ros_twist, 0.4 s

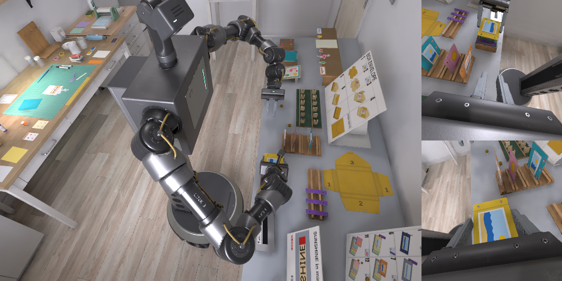R 431 -10 81, -2 77 -64, 100 2 0, 85. L 391 240 135, 2 -77 -64, -100 -2 0, 22. Base. Camera 397 -610 1018, -24 57 -79, 96 24 -12

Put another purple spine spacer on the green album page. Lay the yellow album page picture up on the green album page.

right_twist: {linear: {x: 0.001, y: 0.001, z: -0.041}, angular: {x: 0.00, y: 0.00, z: 0.00}}
right_gripper: {position: 0.080}
left_twist: {linear: {x: 0.000, y: 0.000, z: 0.000}, angular: {x: 0.00, y: 0.00, z: 0.00}}
left_gripper: {position: 0.022}
cmd_vel: {linear: {x: 0.000, y: 0.000}, angular: {z: 0.000}}
